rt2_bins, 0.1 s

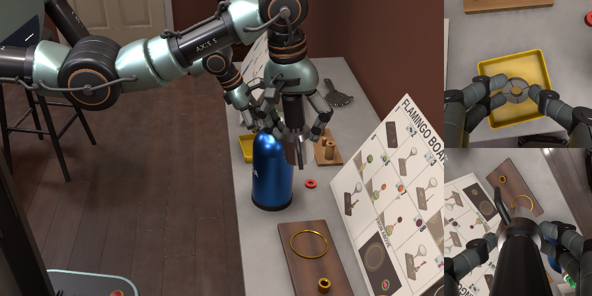R 719 -143 345, 15 2 -99, -94 32 -14, 45, tips 0 -31 145, 12 31 146, -12 31 146. L 621 258 83, 45 2 -89, 4 -100 0, 22, tips 0 19 145, 12 -19 146, -12 -19 146. Base. Camera 702 -837 815, -14 80 -59, 99 15 -3

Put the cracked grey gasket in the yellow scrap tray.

0 128 128 128 128 128 128 195 128 128 128 128 128 128 128 128 128 128 128 127 128 128 128 240 128 128 128 128 128 128 128 128 128 128 128 128
